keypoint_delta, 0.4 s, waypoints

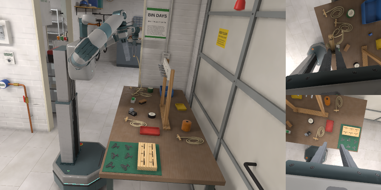R -76 290 1296, 25 97 0, 0 0 -100, 48. L -59 433 2067, 0 100 0, 100 0 -10, 15. Base. Camera 899, 3 39 92, 100 -8 0

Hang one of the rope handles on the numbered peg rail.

R500500501500500498500499498 L515392466485499501514499501 B500499500
